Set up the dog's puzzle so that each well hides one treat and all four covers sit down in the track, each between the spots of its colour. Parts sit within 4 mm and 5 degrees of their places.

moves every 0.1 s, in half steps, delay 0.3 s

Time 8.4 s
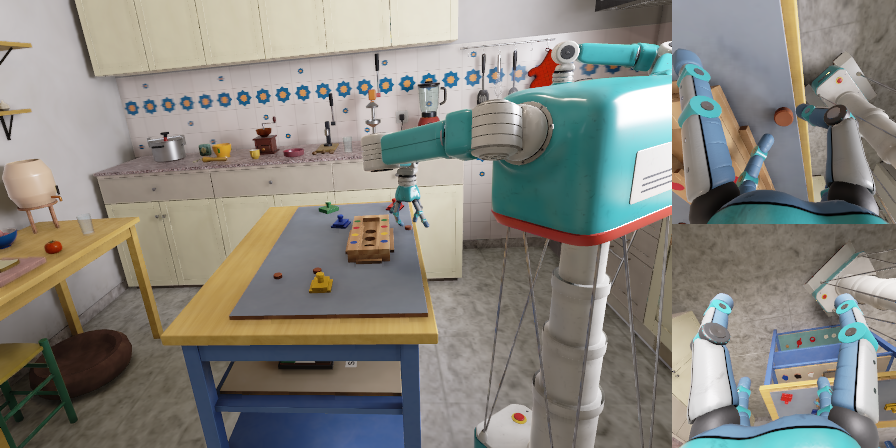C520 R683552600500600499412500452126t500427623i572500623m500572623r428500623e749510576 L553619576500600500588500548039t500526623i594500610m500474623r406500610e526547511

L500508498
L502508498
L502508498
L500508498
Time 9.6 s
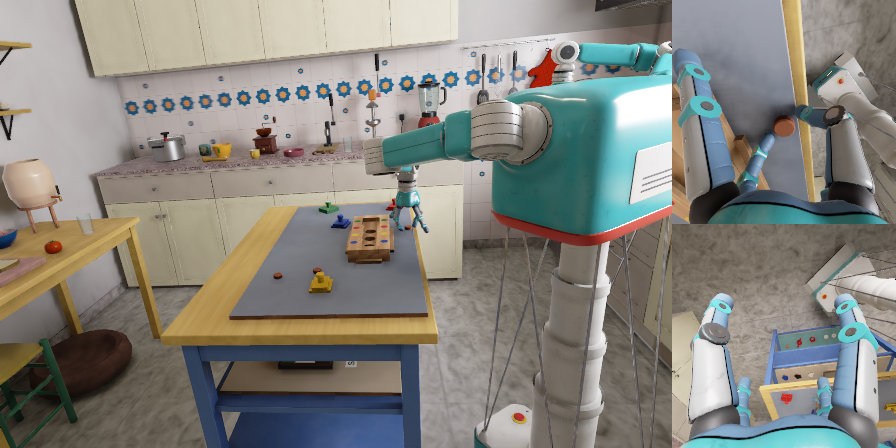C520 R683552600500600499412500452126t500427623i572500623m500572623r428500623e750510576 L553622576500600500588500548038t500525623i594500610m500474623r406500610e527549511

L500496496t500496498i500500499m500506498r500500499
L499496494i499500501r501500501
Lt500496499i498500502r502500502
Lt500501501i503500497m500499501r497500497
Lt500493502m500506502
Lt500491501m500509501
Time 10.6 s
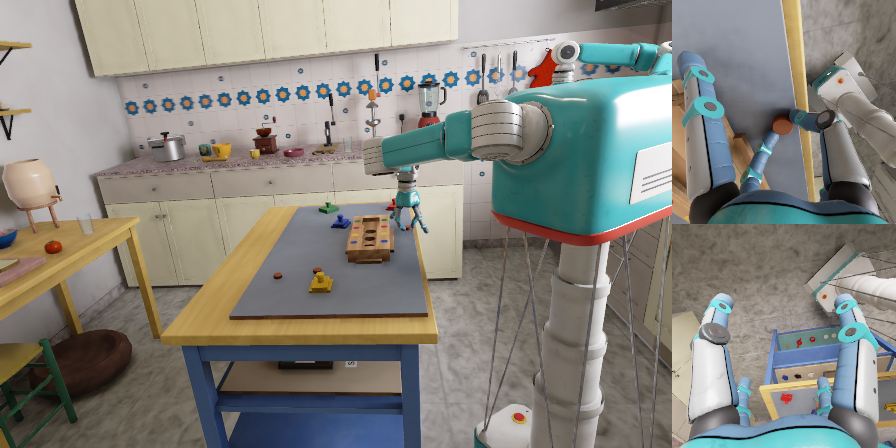C520 R683551600500600499412500452126t500427623i572500623m500572623r428500623e750510576 L553622575500600500588500548020t500516624i592500612m500483624r408500612e526549511

Li498500502m500504498r502500501
Li496500503r504500503
Li495500504r504500503
Li497500502
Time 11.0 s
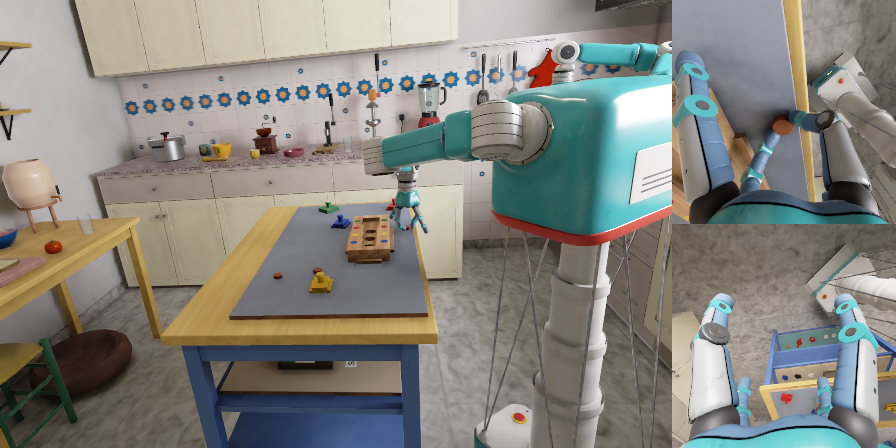C520 R683552600500600499412500452126t500427623i572500623m500572623r428500623e750510576 L553622575500600500588500548019t500516623i592500612m500484623r408500612e526549510

L502490500i497500502r504500503
L502474500
L500458498500494500500
L496446496500482500500
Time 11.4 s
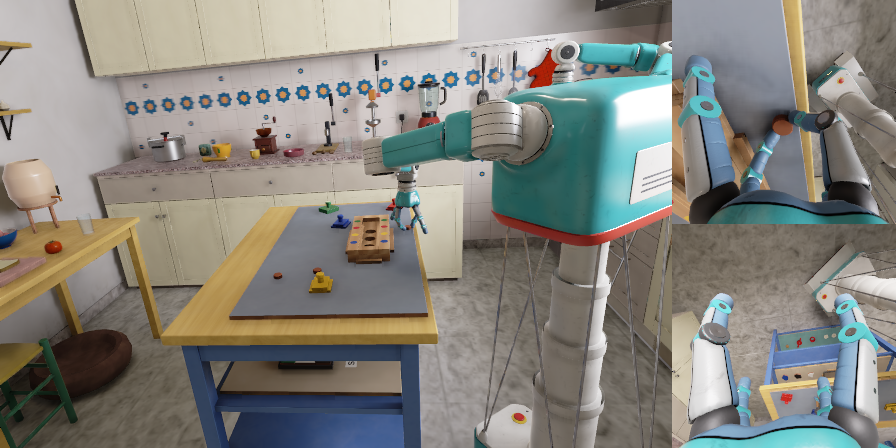C520 R683552600500600499412500452126t500427623i572500623m500572623r428500623e750510576 L553622575500600500588500548019t500516623i588500615m500484623r412500615e526549511

L487444493500472500500
L473454486500468500500
L460466481500466500500
L452478478500466500500
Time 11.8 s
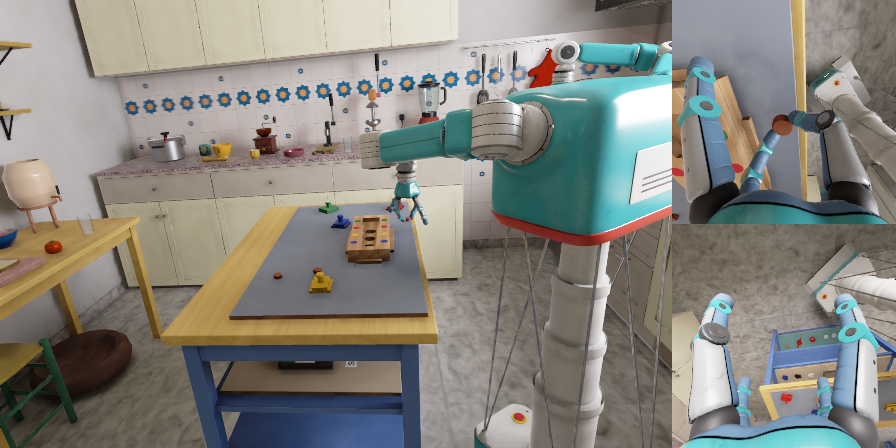C520 R683552600500600499412500452126t500427623i572500623m500572623r428500623e749510576 L552612575500600500581500558019t500516623i587500615m500484623r414500616e523543509

L448488476500466500500
L446494475500466500500
L446496475500466500500
L446496477500466500500
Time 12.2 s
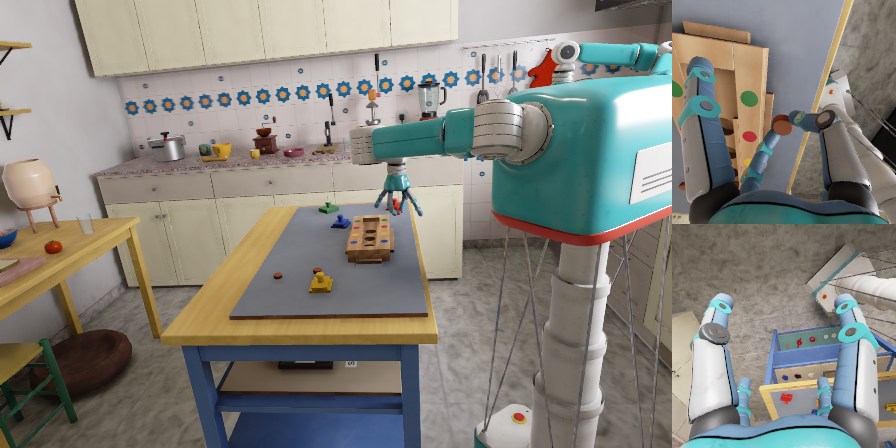C520 R683552600500600499412500452126t500427623i572500623m500572623r428500623e749510576 L541607571500600500564500577019t500516623i587500615m500484623r414500616e517540503

L446500477500466500500
L448504476502468500500
L454506480502472500500
L467506485500478500500
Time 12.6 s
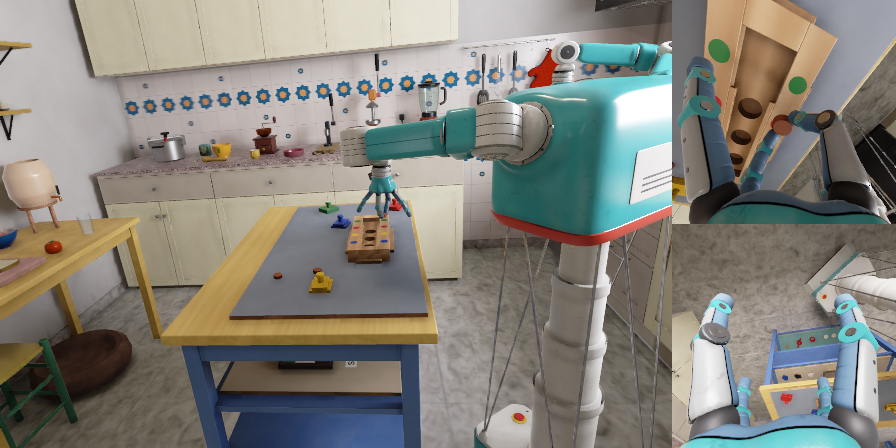C520 R683552600500600499412500452126t500427623i572500623m500572623r428500623e750510576 L529607566500600500541500591019t500516623i587500615m500484623r414500616e511540496

L479506490500486500500
L492504495
L498502498
hold
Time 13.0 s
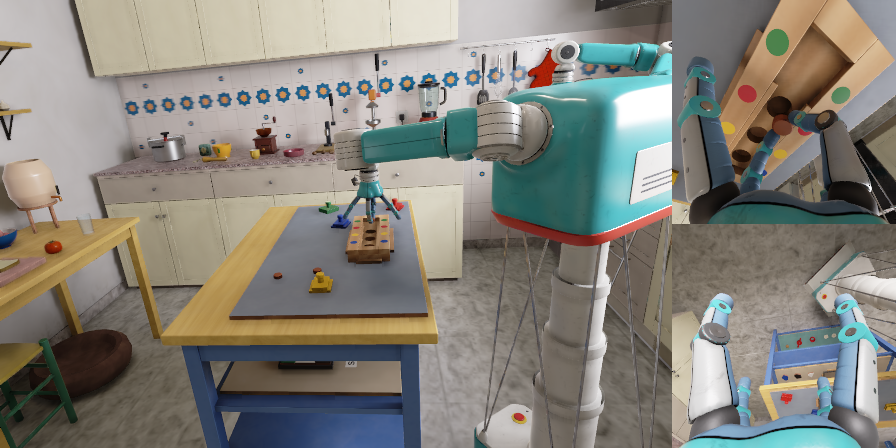C520 R683551600500600499412500452126t500427623i572500623m500572623r428500623e750510576 L521609562501600500525499597019t500516623i587500615m500484623r414500616e509541492

L502500500
hold
L502498498
hold
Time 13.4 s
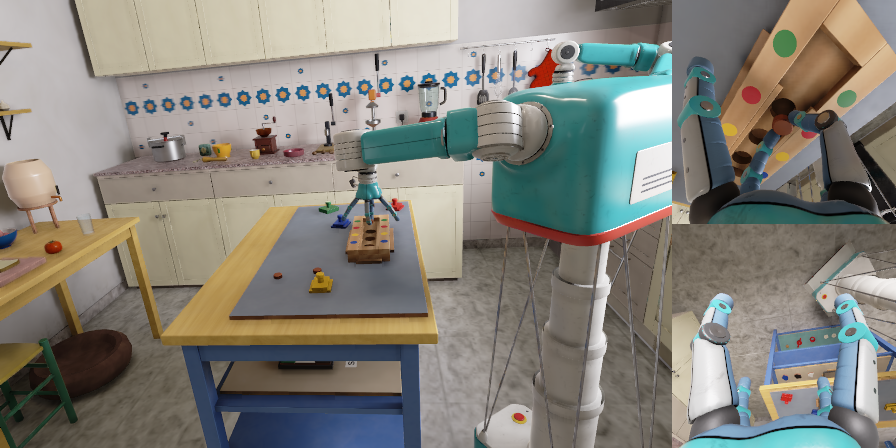C520 R683551600500600499412500452126t500427623i572500623m500572623r428500623e749510576 L521610562501600501525499597019t500516623i587500615m500484623r414500616e509541492

hold
L500510498
L498524498
L500528498
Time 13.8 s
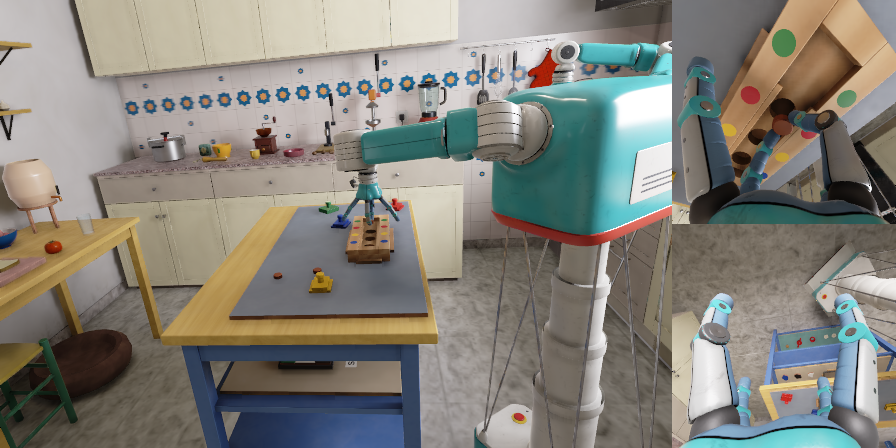C520 R683551600500600499412500452126t500427623i572500623m500572623r428500623e749510576 L521610562501600501525499597019t500516623i587500615m500484623r414500616e509541492

L502522498t500498499m500503499
L502512498t500499500m500501500
L500502498t500501500m500499500
Lt500502500m500498500
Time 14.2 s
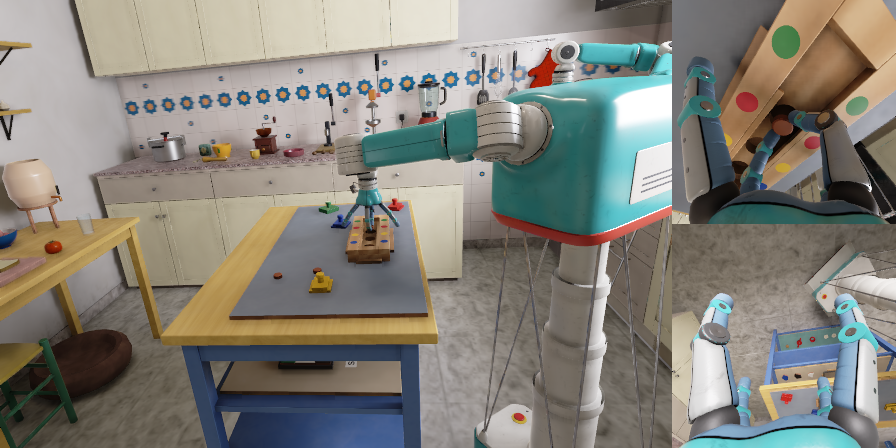C520 R683552600500600499412500452126t500427623i572500623m500572623r428500623e749510576 L521615562501600500525499597019t500516623i587500615m500484623r414500616e510544492

Lt500504500m500496500
Lt500504500m500496500
Li502500499r498500498
Lt500502500i505500496r494500496
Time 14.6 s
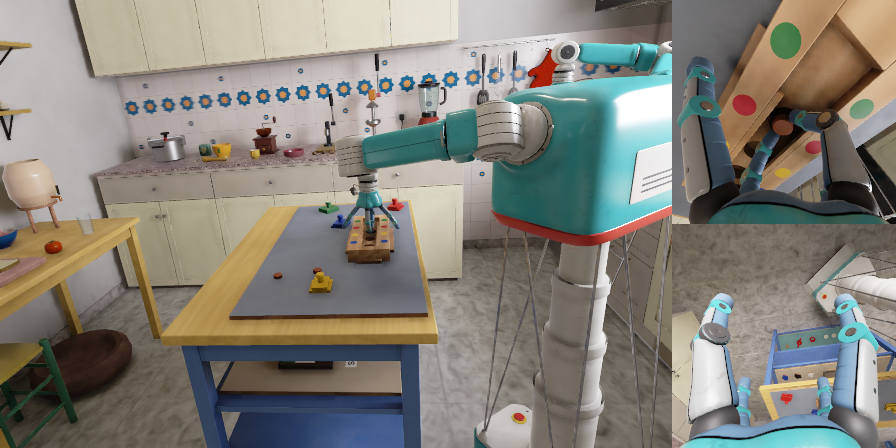C520 R683551600500600499412500452126t500427623i572500623m500572623r428500623e749510576 L521616562501600501525499597023t500518623i587500615m500482623r414500616e510544492

Li507500495m500498500r492500494
Lt500501500i506500495r493500494
Li505500496r496500496
hold
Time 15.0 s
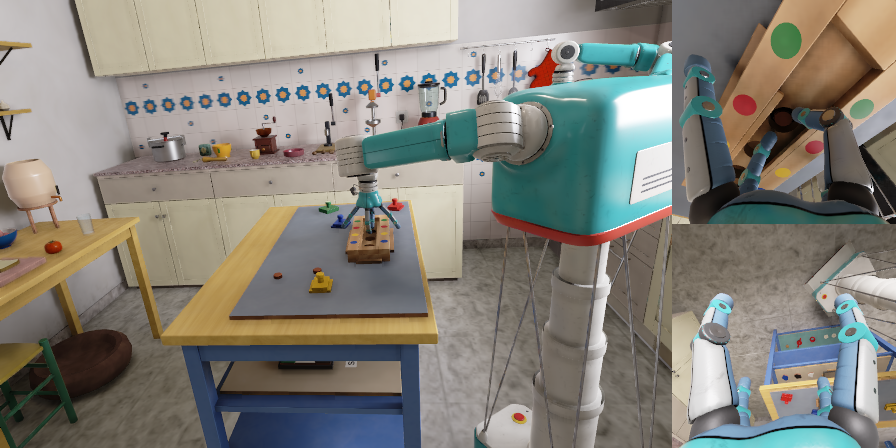C520 R683551600500600499412500452126t500427623i572500623m500572623r428500623e749510576 L521616562501600501525499597030t500521623i592500612m500479623r407500612e510544492

Lr498500498
L500494498t500505500m500496500
L496480494r498500498
L487466489m500496500
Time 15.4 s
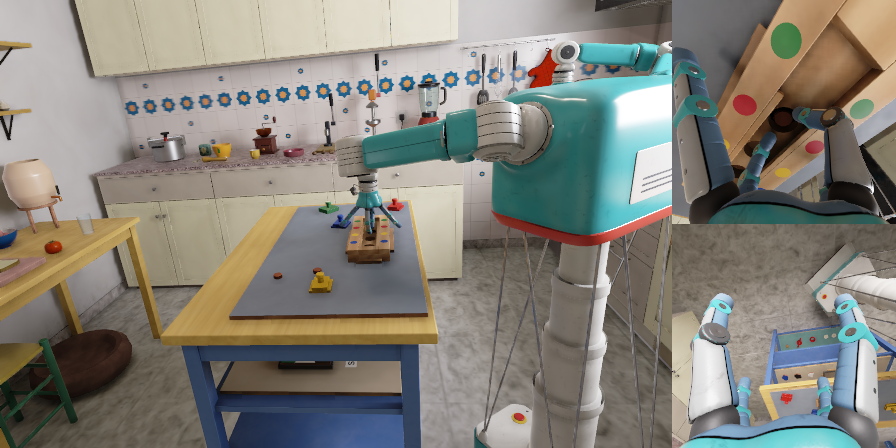C520 R683551600500600499412500452126t500427623i572500623m500572623r428500623e749510576 L521616562501600501525499597031t500522623i596500609m500478623r408500612e510544492

L465464469500498500500
L441470447
L426482434
L422492430500498500500
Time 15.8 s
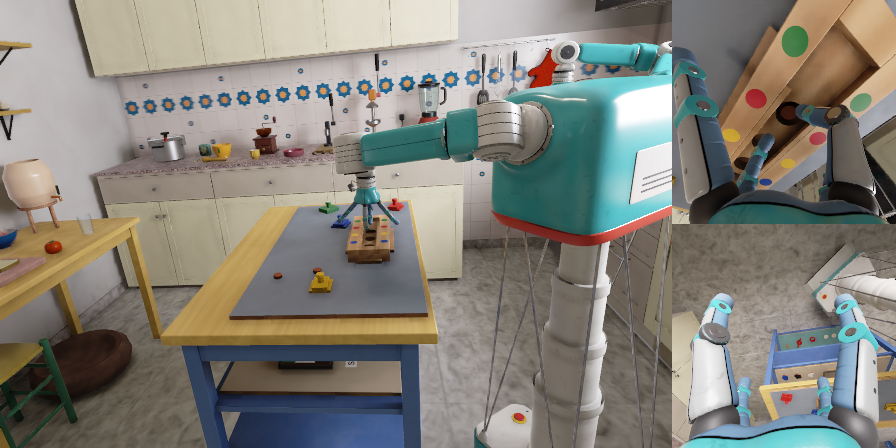C520 R683552600500600499412500452126t500427623i572500623m500572623r428500623e749510576 L517611559501600501524499597040t500527623i596500609m500474623r410500614e507541488

L422498430
L422498432
L422498432500498500500
L422498430
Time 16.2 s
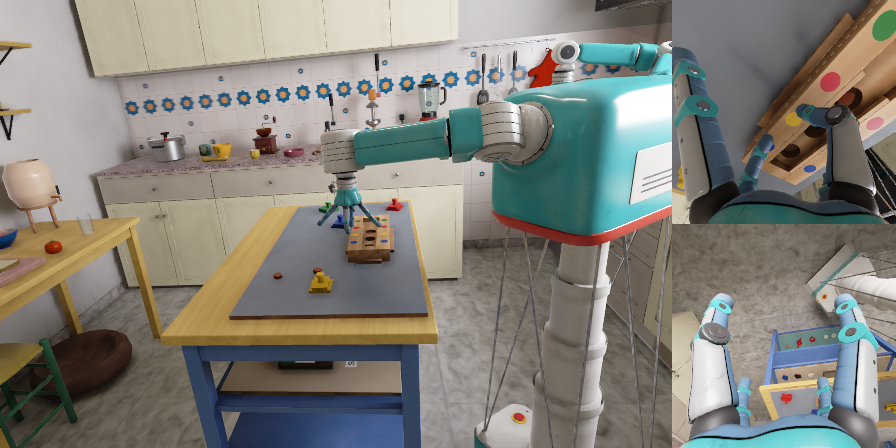C520 R683551600500600499412500452126t500427623i572500623m500572623r428500623e749510576 L500609544501600501523499597040t500527623i596500609m500473623r410500614e501538473

L422498430
L422498432500498500500
L422500430
L422500432
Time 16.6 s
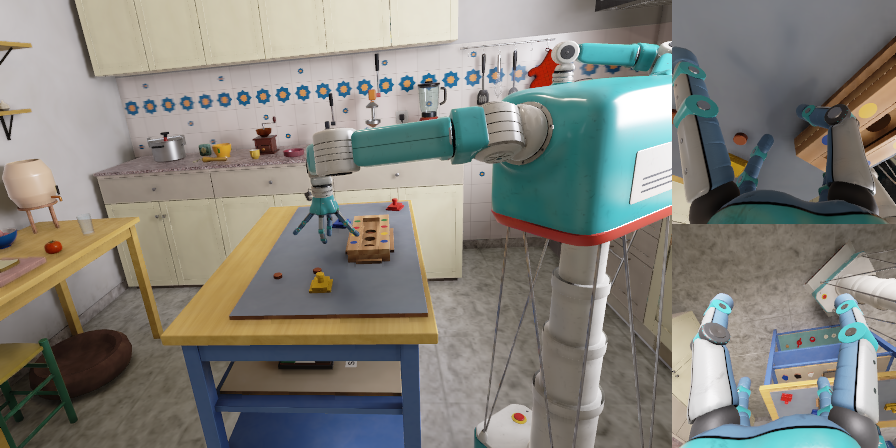C520 R683551600500600499412500452126t500427623i572500623m500572623r428500623e749510576 L482609530501600501522499597040t500527623i596500609m500473623r410500614e498536461

L422502432500498502500
L424508434
L435520443
L450532454498498500500
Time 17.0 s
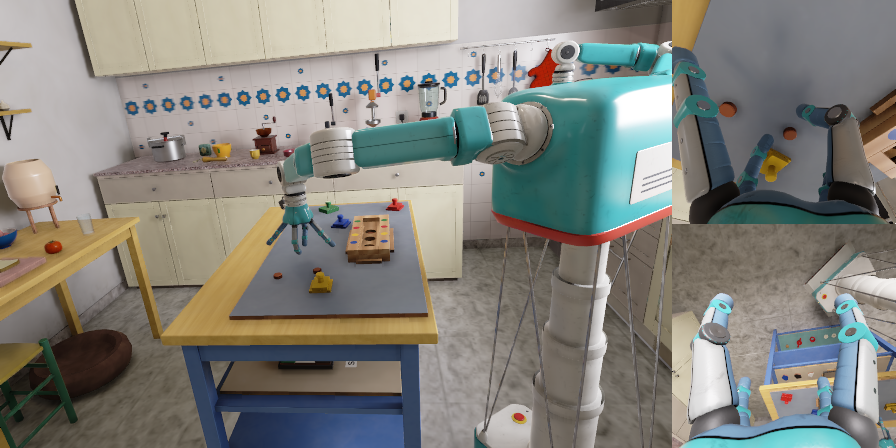C520 R683551600500600499412500452126t500427623i572500623m500572623r428500623e749510576 L464610515501600501521499598040t500527623i596500609m500473623r410500614e498535453

L467530471
L483518483
L493510493
L500506498
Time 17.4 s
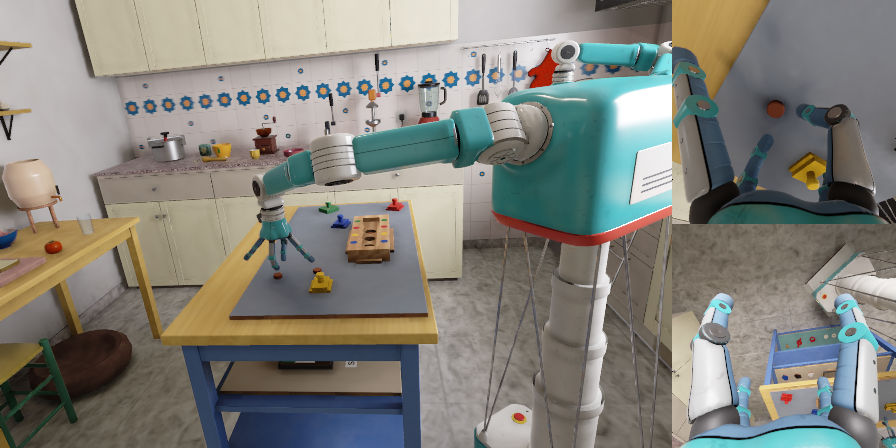C520 R683551600500600499412500452126t500427623i572500623m500572623r428500623e749510576 L453616505501600500520500598040t500527623i596500609m500473623r410500614e498539453

hold
hold
hold
L500498500
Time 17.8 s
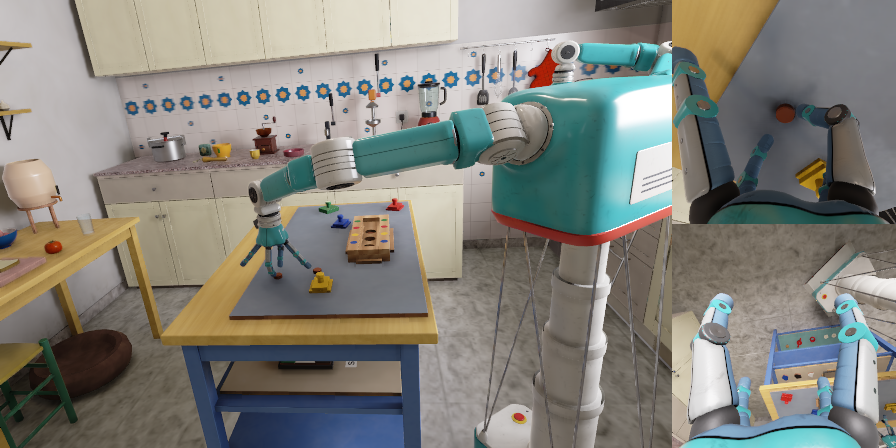C520 R683551600500600499412500452126t500427623i572500623m500572623r428500623e749510576 L452618504501600500520500598040t500527623i596500609m500473623r410500614e498540454

L498500502
L498504504
L501504506
L500506504t500498500m500502500r494500495
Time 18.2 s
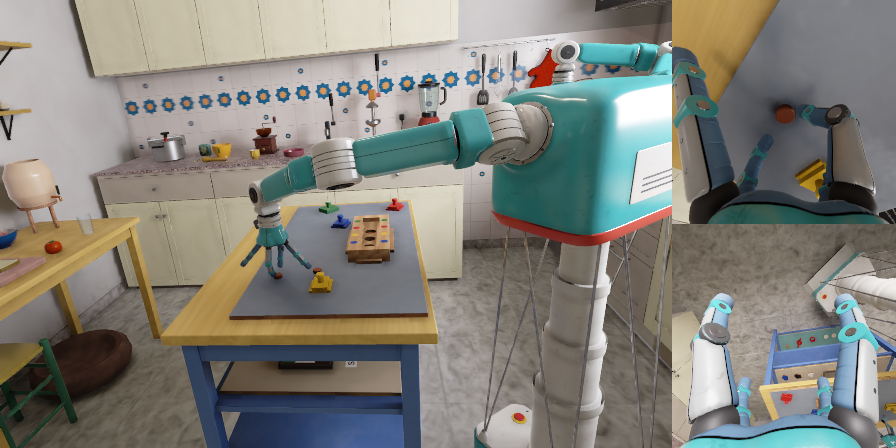C520 R683551600500600499412500452126t500427623i572500623m500572623r428500623e749510576 L452618505500600500520500598040t500527623i596500609m500473623r410500614e498541454

L500506500t500496499i498500501m500505499r496500496
L500508498t500499500i500500499m500502500r494500495
L500508498t500497499i499500501m500505499r498500498
L500510500t500499500i502500499m500501500r496500497
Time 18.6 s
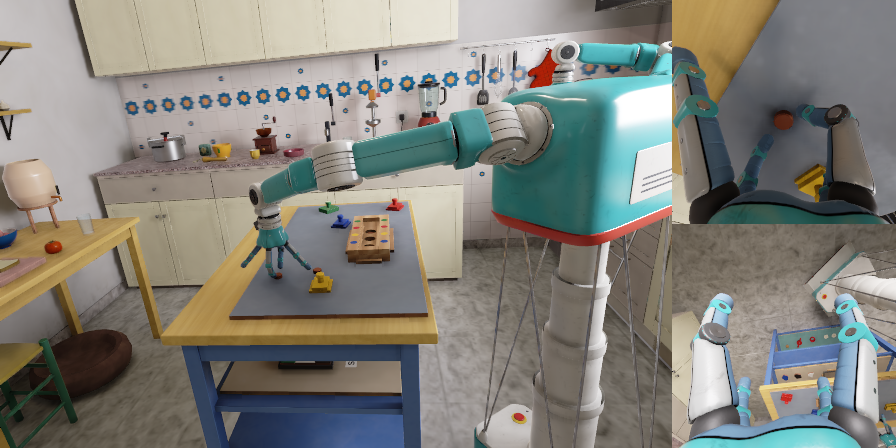C520 R683551600500600499412500452126t500427623i572500623m500572623r428500623e749510576 L451620506500600500520500598037t500525623i596500609m500475623r408500612e499542456

L500508500t500497499i498500502m500504499r500500499
L502508498t500499500i499500500m500501500r499500499
L502508498t500501501i501500499m500498501r499500499
L500498498i502500498
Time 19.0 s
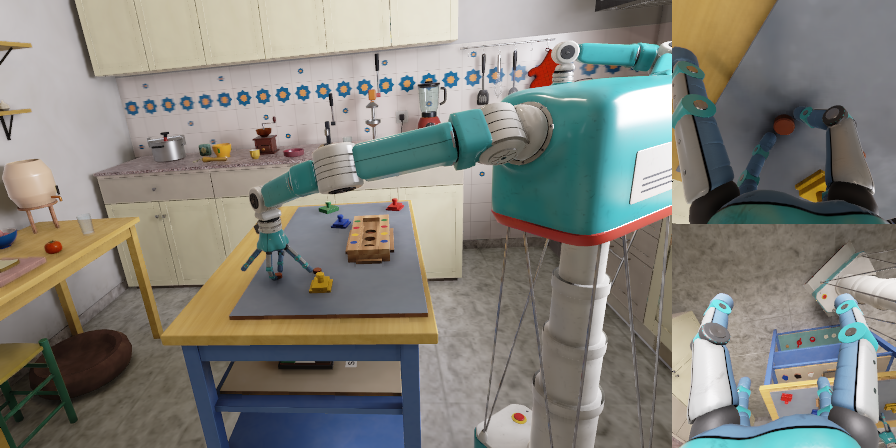C520 R683551600500600499412500452126t500427623i572500623m500572623r428500623e749510576 L451623506501600500520500598032t500523622i596500609m500478622r405500609e499544457

Li502500498
L500498500t500502501i503500497r497500497
Lm500498501
Li503500497m500498501
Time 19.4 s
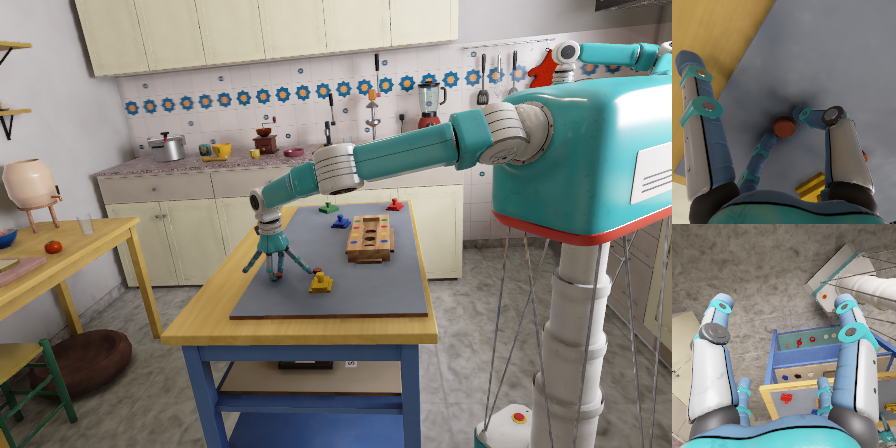C520 R683551600500600499412500452126t500427623i572500623m500572623r428500623e749510576 L451623505501600500520500598032t500522623i593500612m500478623r406500610e499544457

Lt500503501i503500497r497500497
Lm500498501
Li506500495m500497501
L502498498t500501501i505500496m500499501r498500498
